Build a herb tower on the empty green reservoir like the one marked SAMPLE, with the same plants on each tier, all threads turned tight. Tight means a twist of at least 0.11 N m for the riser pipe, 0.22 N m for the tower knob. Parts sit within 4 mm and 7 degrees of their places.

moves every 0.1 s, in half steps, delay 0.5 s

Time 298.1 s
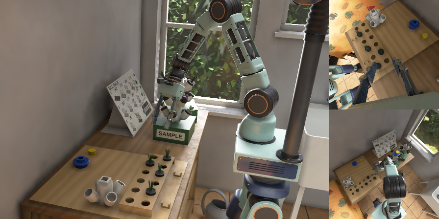C522 R502654589473587459415499553054e555529567

hold
hold
hold
hold
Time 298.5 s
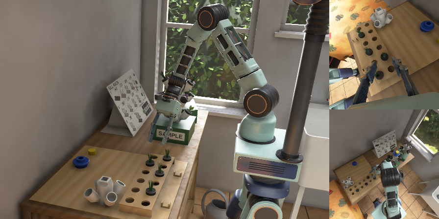C522 R499670578473582449412500547054e546538576

R493518492
R487536481
R484546474
R486546471e470528504
R486546473
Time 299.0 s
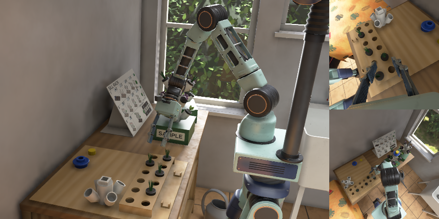C522 R499671578473582449412500547054e545539576

R484544474
R488534479
R493524486
R495512493500500500500
